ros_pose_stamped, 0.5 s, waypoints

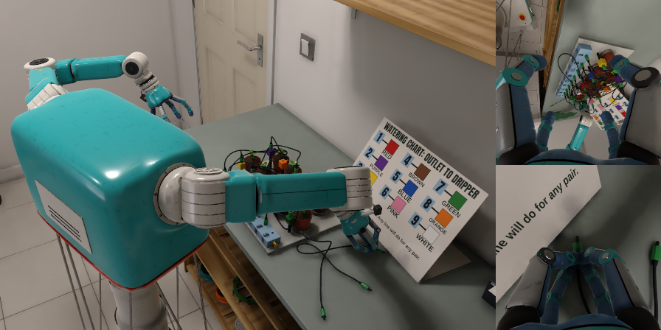R 519 -429 39, 18 -66 -73, -81 32 -49, 1, tips 0 -5 119, 5 0 119, 0 9 121, -9 0 121. L 395 254 236, 22 -49 -84, 74 65 -18, 99, tips 0 56 123, 56 0 123, 0 -56 123, -56 0 124. Base. Camera -406 -787 1003, 60 54 -59, 67 -74 0
right_pose: {position: {x: 0.5190, y: -0.4291, z: 0.0387}, orientation: {x: 0.461, y: -0.807, z: 0.357, w: 0.095}}
right_gripper: {position: 0.0005}
right_thumb: {thumb_x: 0.0000, thumb_y: -0.0054, thumb_z: 0.1187}
right_index: {index_x: 0.0052, index_y: 0.0000, index_z: 0.1186}
right_middle: {middle_x: 0.0000, middle_y: 0.0085, middle_z: 0.1212}
right_ring: {ring_x: -0.0095, ring_y: 0.0000, ring_z: 0.1212}
left_pose: {position: {x: 0.3951, y: 0.2542, z: 0.2363}, orientation: {x: 0.374, y: 0.884, z: -0.190, w: 0.207}}
left_gripper: {position: 0.0990}
left_thumb: {thumb_x: 0.0000, thumb_y: 0.0564, thumb_z: 0.1233}
left_index: {index_x: 0.0560, index_y: 0.0000, index_z: 0.1235}
left_middle: {middle_x: 0.0000, middle_y: -0.0561, middle_z: 0.1234}
left_ring: {ring_x: -0.0561, ring_y: 0.0000, ring_z: 0.1236}
base: {forward: 0.0000, left: 0.0000, turn_left: 0.000}

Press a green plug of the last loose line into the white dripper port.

right_pose: {position: {x: 0.5068, y: -0.4182, z: 0.0825}, orientation: {x: 0.462, y: -0.807, z: 0.356, w: 0.096}}
right_gripper: {position: 0.0000}
right_thumb: {thumb_x: 0.0000, thumb_y: 0.0066, thumb_z: 0.1103}
right_index: {index_x: -0.0157, index_y: 0.0000, index_z: 0.1033}
right_middle: {middle_x: 0.0000, middle_y: -0.0164, middle_z: 0.1019}
right_ring: {ring_x: 0.0163, ring_y: 0.0000, ring_z: 0.1019}
left_pose: {position: {x: 0.3951, y: 0.2543, z: 0.2369}, orientation: {x: 0.374, y: 0.884, z: -0.190, w: 0.207}}
left_gripper: {position: 0.0995}
left_thumb: {thumb_x: 0.0000, thumb_y: 0.0560, thumb_z: 0.1232}
left_index: {index_x: 0.0559, index_y: 0.0000, index_z: 0.1233}
left_middle: {middle_x: 0.0000, middle_y: -0.0560, middle_z: 0.1232}
left_ring: {ring_x: -0.0558, ring_y: 0.0000, ring_z: 0.1234}
base: {forward: -0.0003, left: 0.0000, turn_left: -0.001}
